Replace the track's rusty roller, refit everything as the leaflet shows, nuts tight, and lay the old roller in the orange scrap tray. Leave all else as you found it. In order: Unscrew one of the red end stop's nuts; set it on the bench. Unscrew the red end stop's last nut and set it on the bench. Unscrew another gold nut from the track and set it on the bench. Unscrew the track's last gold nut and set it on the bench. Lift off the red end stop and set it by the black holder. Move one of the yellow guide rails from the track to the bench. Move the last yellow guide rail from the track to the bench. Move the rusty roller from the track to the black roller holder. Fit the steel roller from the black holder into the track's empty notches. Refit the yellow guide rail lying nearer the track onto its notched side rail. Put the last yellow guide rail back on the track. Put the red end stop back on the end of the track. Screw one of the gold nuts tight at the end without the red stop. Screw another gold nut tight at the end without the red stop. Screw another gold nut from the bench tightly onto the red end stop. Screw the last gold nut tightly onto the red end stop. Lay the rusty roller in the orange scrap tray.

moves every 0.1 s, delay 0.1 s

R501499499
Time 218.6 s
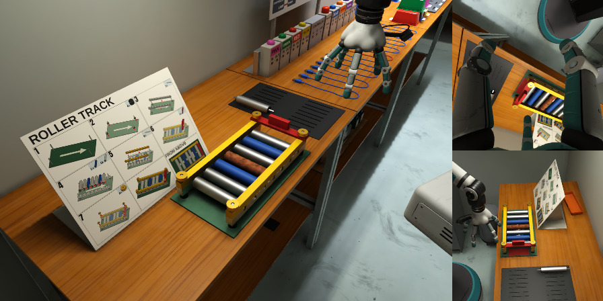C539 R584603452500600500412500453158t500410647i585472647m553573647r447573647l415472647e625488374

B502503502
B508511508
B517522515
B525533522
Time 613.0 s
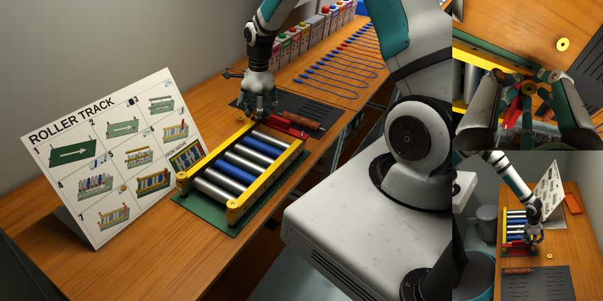C539 R524644477500600500583500556037t500474647i525492647m516522647r485521647l475492647e554510409

R501499499500446500500
R501499499500446500500
R501499500500446500500
R502500500500446500500
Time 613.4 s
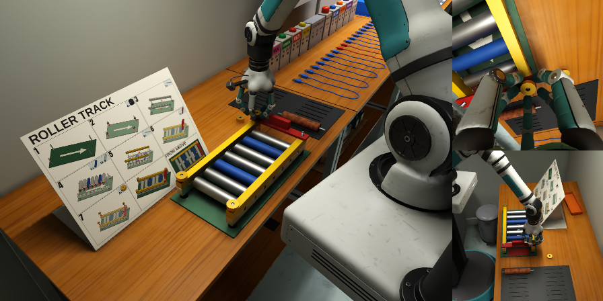C539 R524643477500600500518500598037t500474647i525492647m516522647r485521647l477492646e554510409

R502499499500446500500
R501499499500446500500
R501499500500446500500
R501499500500446500500
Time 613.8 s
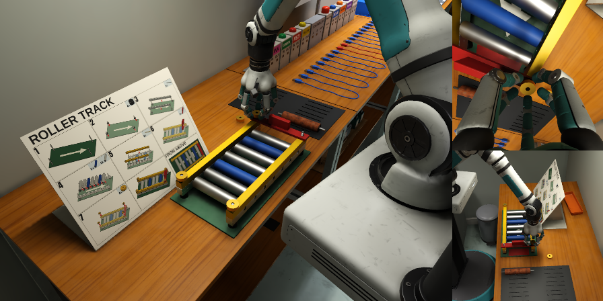C539 R524643477500600500442500582037t500474647i525492647m516522647r485521647l475492647e554510409

R501499499500446500500
R501499499500446500500
R501499499500446500500
R501499500500446500500
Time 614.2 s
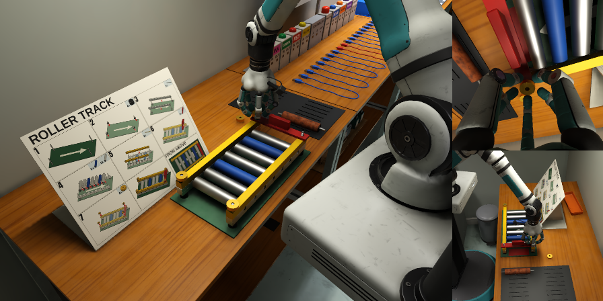C539 R524643477500600500400500505037t500474647i525492647m516522647r485521647l475492647e554510409

R501499500500446500500
R501499499500446500500
R501499499500446500500
R502501499500445500500
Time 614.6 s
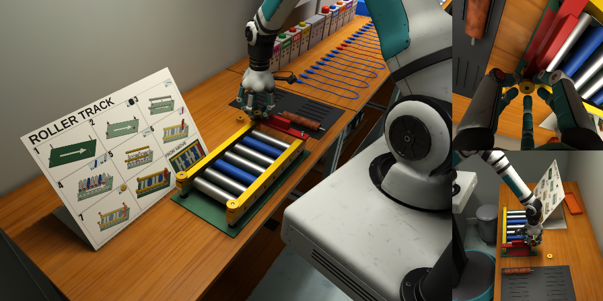C539 R524643477500600500420500440037t500474647i524494646m516522647r485521647l475492647e554510409

R502502500500446501500t500502500i500499501m499499500r501499500l501501500
R501501500500446501500t500505500i496501500m497496500r503496500l505502500
R501501500500447500500t500505500
R501500499500462500500t500505500i494502500m497496500r503496500l505501500
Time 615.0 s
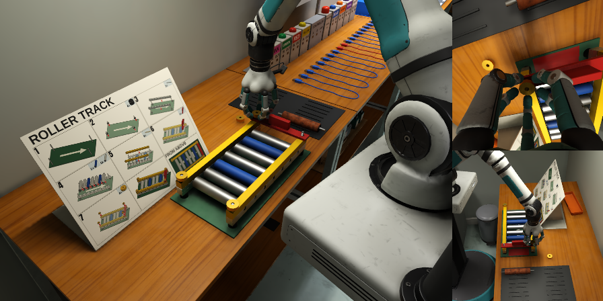C539 R524644477500600500488500401032t500477647i523493647m515520647r486519647l477493647e554511409

R500499499500483500500t500501500i495502500m497496500r503496500
R501499499i495502500m497496500r503496500l500501500
Rt500502499i498500499m499499499r501499499l502502499
Rt500507497i493502496m497495496r504495496l508504496
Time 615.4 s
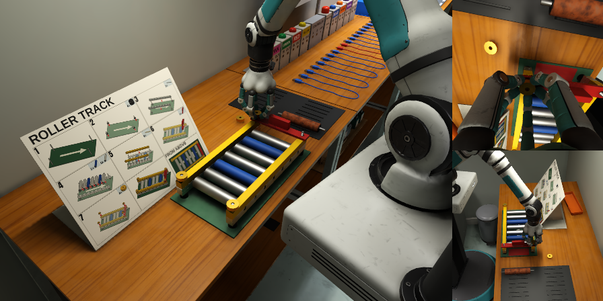C539 R525644477500600500513500401026t500478647i519494648m512517647r488516647l479492648e554511409

R501500499500516500500t500511495i488504493m494491494r507490493l514506493
R501499499500538500500t500512494i484505491m491487492r510487492l517507491
R501499498501551500500m491488492r509487492l516506491
R501499498501554500500
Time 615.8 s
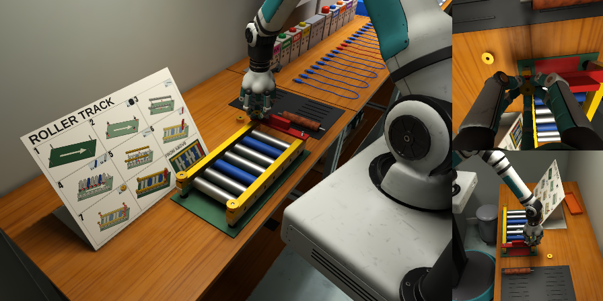C539 R524644477500600500467500406023t500480646i518494646m512515646r489516646l481493647e554511409

R501499499500554500500m490489493r508487492l515505492
R501499499500554500500m490490493
R501499499500554500500
R501499499500554500500
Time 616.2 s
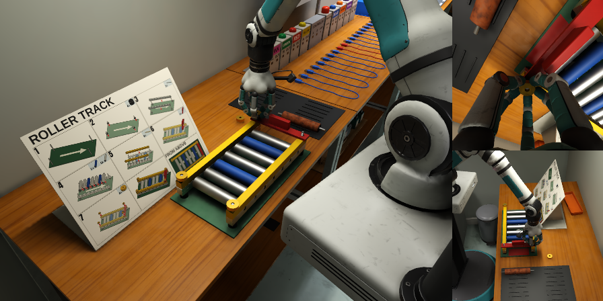C539 R524644477500600500406500467023t500480646i518495646m511516646r489516646l481493647e554511409

R501499499500554500500
R501499499500554500500
R501499499500554500500
R501499499500554500500
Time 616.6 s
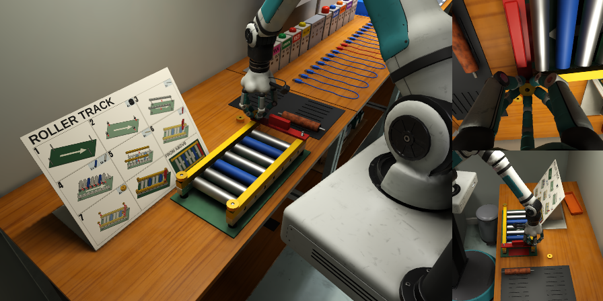C539 R524644477500600500406500535023t500481646i518495646m511516646r488516646l481493647e554511409

R502499499500554500500
R502499499500554500500
R502499499500554500500
R502499499500554500500
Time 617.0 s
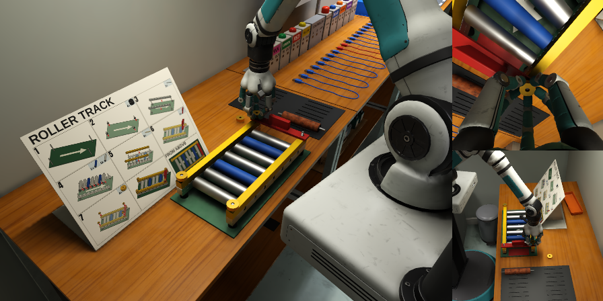C539 R524644477500600500460500592024t500481646i518495646m512516646r489516646l481493647e554511409

R502499499500554500500
R502499499500554500500
R502499499500554500500
R502499499500554500500
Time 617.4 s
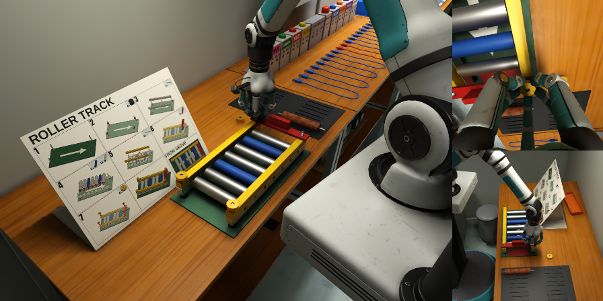C539 R524644477500600500538500593024t500481646i518495646m512516646r489516646l481493647e554511409

R502499498500554500500
R502499498500554500500
R502499498500554500500
R502499498500554500500
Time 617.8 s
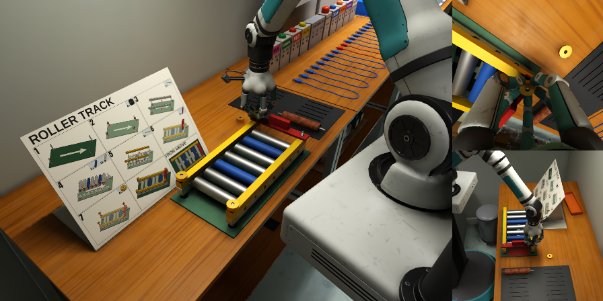C539 R524644477500600500593500537023t500481646i518495646m512516646r489516646l481493647e554511409

R502499498500555500500
R502499498500555500500i484503492m489490493l515506492
R501499498500554500500t500506497i490502495m493494496r505492495l509504495
R501499498500554500500t500501499i498501499m499499499r501499499l502501499
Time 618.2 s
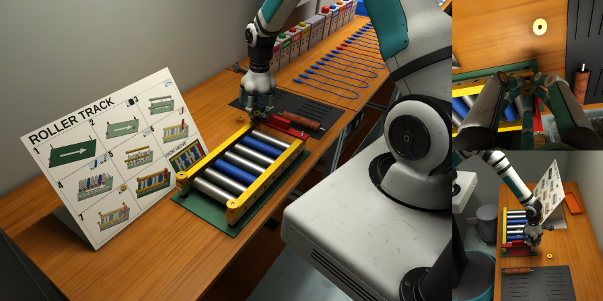C539 R524645477500600500591500459024t500480646i518494647m512516646r489516646l481493647e554511410

R501499498500549500500t500499500i501500500m500501500r500501500l499500500
R501499499500530500500m500501500r499501500
Ri501501500m500501500l499500500
Rt500500499m500501500r499501500
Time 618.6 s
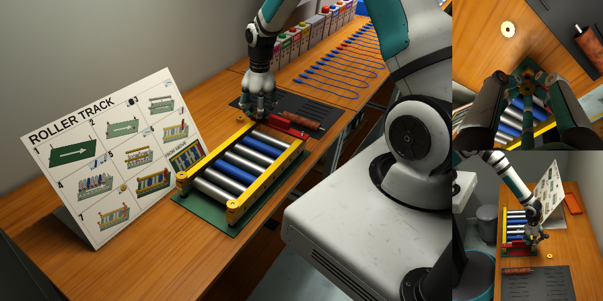C539 R524644477500600500563500422027t500478647i520493647m513517647r488517646l479492647e554511410

Rt500497499i504500499m502504499r497503500l496499499
R501499499t500496499i504499499
R501499499500499500500t500496500m502502500l497499500
R501499499500482500500t500498500r499502500
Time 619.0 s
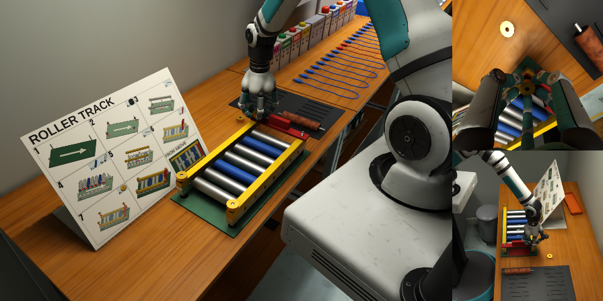C539 R525644477500600500564500423034t500474646i524493646m515520646r486520646l476491646e554511409

R500499500500461500500i501499500m500501500r499501500
R500499500500449500500m500501500l500501500
R501498500500446501500t500500501
R501497499500446501500
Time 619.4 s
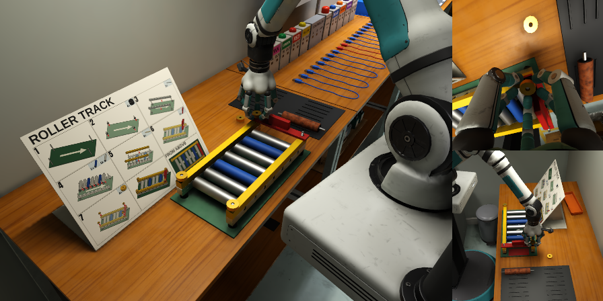C539 R524644477500600500598500479036t500474646i525492646m515521646r484519646l475492647e554511409

R502497499500446500500m500500501
R503498500500445500500r501505502
R502499500500446500500r500505502
R501498500500446500500r500502501
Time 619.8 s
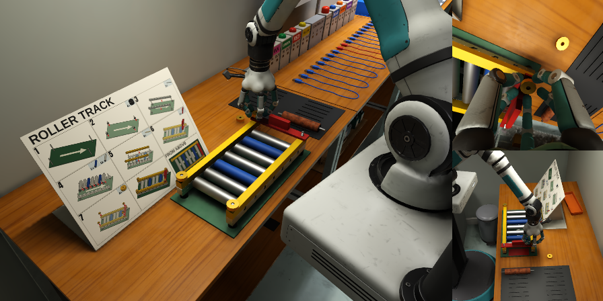C539 R525644477500600500577500563037t500474647i525492646m515521647r484521647l475492647e554510409

R501499499500446500500r501501500
R501499499500446501500
R501499499500446500500l499501500
R502500500500445500500
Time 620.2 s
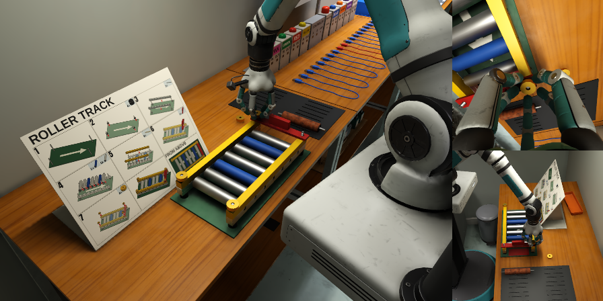C539 R524643477500600500518500598036t500474647i525492646m515521647r485521647l478492646e554510409

R501500500500445500500l496501502
R501499500500446500500l498500501
R501499499500446500500
R501499499500446500500
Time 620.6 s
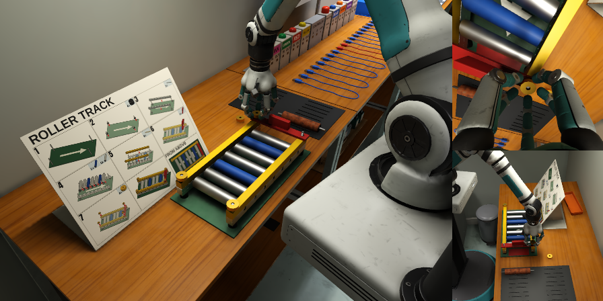C539 R525643477500600500442500581036t500474647i525492646m515521647r485521647l475492647e554510409

R501499499500446500500
R500499500500446500500
R500499500500446500500
R501499499500446500500
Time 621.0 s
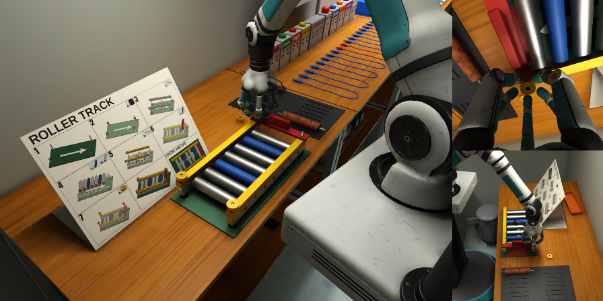C539 R524643477500600500401500515036t500474647i525492646m515521647r485521647l475492647e554510409

R501499499500446500500
R501499499500446500500
R501500499500446500500
R501500499500446500500
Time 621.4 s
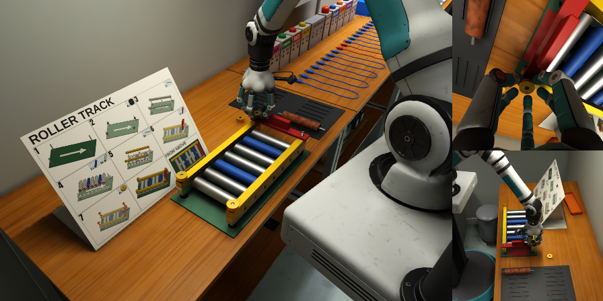C539 R524643477500600500427500432036t500474647i523494645m515521647r485521647l475492647e554510409

R502502499500446500500i502496502
R502502500500446500500t500504500i499499502m498497500r502497500l504501500
R501501500500446500500t500506500i496501501m496496500r503495500l506501500
R500500499500453501500t500506500i494502500m496495500
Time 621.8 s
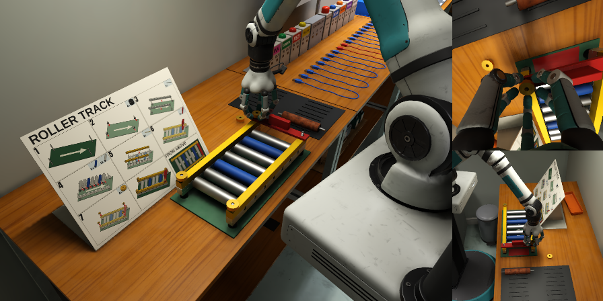C539 R525644477501600500488500401031t500477647i523492647m514519647r486519647l477493647e554511410

R501500499500473501500t500506499i493502499m496495499r503495499l506502499
R501500499500491500500t500501499i494502499m497495499r504495499l501501499
Rt500502499i497501499m499498499r501499499l503502498
Rt500506497i492502496m496494496r505494496l509503495
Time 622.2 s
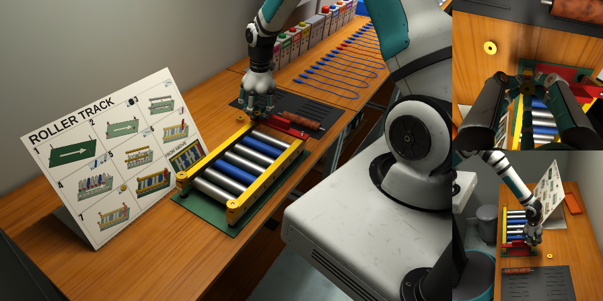C539 R524644477500600500513500401025t500478647i520494648m511516647r488516647l479493647e554511410

R501499499500507500500t500511495i487504492m493490493r508490493l515505492
R501499499500526500500t500510496i488503494m493491495r507491495l513504494
R501499499500545500500
R501499499500553500500t500509496i488503494m493492495r507491495l513503494
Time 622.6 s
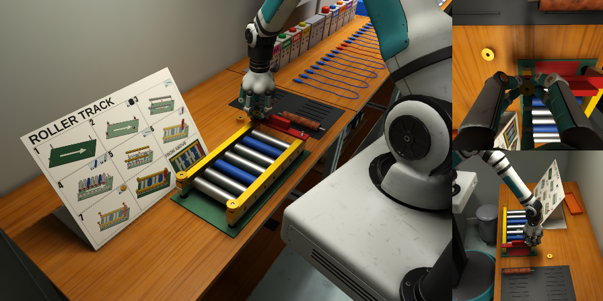C539 R524645477500600500477500403023t500480647i519494647m511515647r488516647l480494647e554511410

R501499499500554500500t500511494i486504492m491489492r508489492l516503492
R501499499500554500500t500512493i484505491r509487491l517503491
R501499499500554500500t500512494m490488492
R501499499500554500500m491489492r510488492
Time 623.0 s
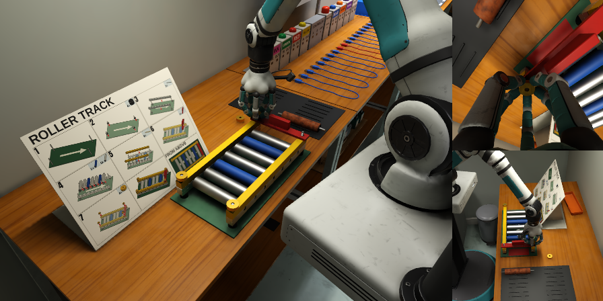C539 R524645477500600500414500448023t500480646i518495647m511515646r488515646l480494647e554511410

R501499499500554500500i485503492
R502499499500554500500
R502499499500554500500
R502499499500554500500
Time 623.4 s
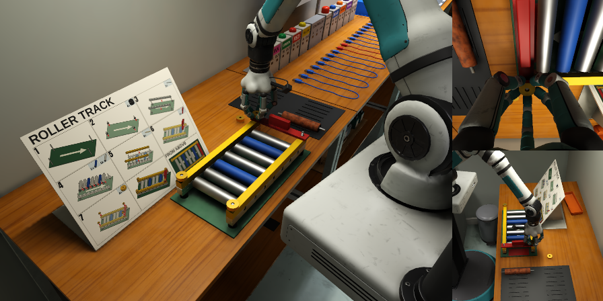C539 R524645477500600500403500525023t500481646i518495647m511515646r488516646l480494647e554511410

R502499499500554500500m490488492l518502492
R502499499500554500500
R502499499499554500500
R502499499499555500500
